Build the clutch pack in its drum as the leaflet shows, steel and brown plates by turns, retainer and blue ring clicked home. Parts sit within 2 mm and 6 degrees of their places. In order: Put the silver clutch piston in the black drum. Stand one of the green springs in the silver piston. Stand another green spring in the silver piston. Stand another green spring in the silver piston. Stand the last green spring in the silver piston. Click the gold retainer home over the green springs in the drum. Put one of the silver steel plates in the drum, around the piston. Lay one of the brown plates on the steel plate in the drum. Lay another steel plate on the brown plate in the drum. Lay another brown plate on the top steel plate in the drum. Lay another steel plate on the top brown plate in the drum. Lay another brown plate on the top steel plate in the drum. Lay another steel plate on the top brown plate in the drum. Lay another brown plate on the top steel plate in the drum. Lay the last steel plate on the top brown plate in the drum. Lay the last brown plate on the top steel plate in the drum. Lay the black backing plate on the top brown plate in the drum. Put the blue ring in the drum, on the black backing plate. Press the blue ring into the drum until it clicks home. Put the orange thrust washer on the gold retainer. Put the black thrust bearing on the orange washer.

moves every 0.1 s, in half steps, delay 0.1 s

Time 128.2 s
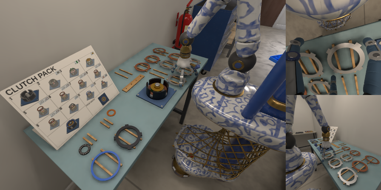C544 R565644442511599501402511484142t500412643i576544643m424544643e595512422

R500510498
hold
hold
hold
hold
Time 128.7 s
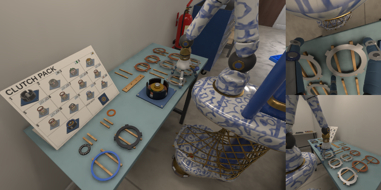C544 R565646441511599501402511484142t500412643i576544643m424544643e594513423

Ri490494503m510494503
hold
hold
Ri495497502m505497502
Ri492497503m508497503
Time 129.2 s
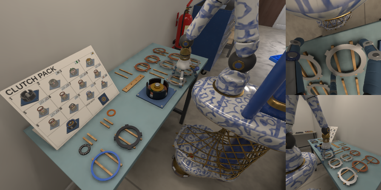C544 R565646441511599501402511484142t500412643i570539645m431539646e594513423

Ri489497504m511497503
Ri486497504m513497503
Ri483497504m515497503
Ri481497504m517498504
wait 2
R500474500500502500500
R494444497500506500500
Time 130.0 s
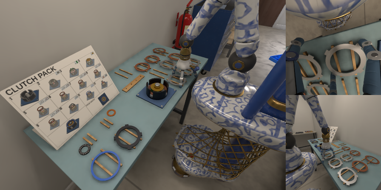C544 R565644441511599501402511485142t500412643i568538646m431538646e596512421

R479424486500516500500
R460418475500528500500
R441426463498536500500
R429440450498538500500
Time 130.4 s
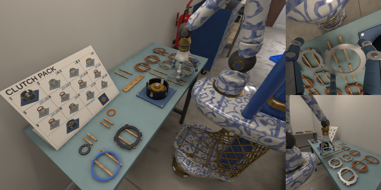C544 R557628436510599500401510503142t500412643i568538646m431538646e604509413

R422456439498538500500
R422468431498538500500
R423482424498540502500
R427494420498540502500
